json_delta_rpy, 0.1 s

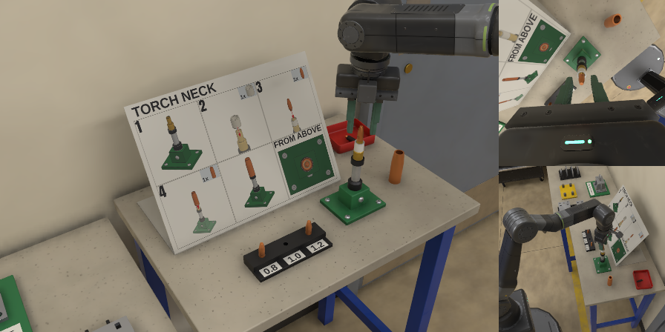R 657 84 1020, 0 0 -100, -80 -60 0, 32. Camera 157 820 1574, 60 -53 -60, -68 -73 -3

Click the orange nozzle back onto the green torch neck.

{"arm": {"position": {"x": -1.2, "y": -5.0, "z": 7.8}, "rotation": {"roll": -0.4, "pitch": -0.7, "yaw": 3.2}, "grip": 0.33}}
